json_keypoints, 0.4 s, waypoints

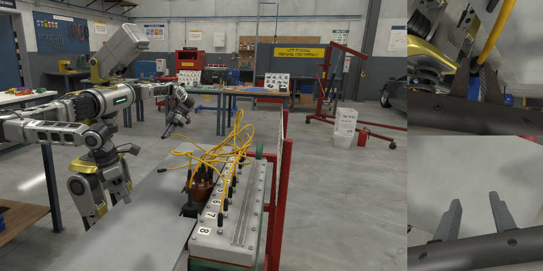R 391 -452 177, 28 19 -94, 56 -83 0, 40. L 264 157 188, -39 -51 -76, 80 -60 0, 16. Base. Camera 830 -1159 610, -26 92 -28, 96 27 2
{"right": {"points": [357.4, -475.0, 289.5, 374.2, -427.2, 176.7, 408.1, -476.9, 176.7]}, "left": {"points": [310.8, 218.3, 279.5, 278.0, 145.9, 187.9, 249.5, 167.5, 188.0]}, "base": [0.0, 0.0, 0.000]}

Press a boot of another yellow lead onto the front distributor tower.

{"right": {"points": [357.4, -475.2, 289.4, 374.2, -427.3, 176.6, 408.1, -477.0, 176.6]}, "left": {"points": [322.7, 127.5, 317.6, 275.1, 89.6, 213.7, 265.5, 107.2, 213.6]}, "base": [-0.2, 0.0, 0.000]}
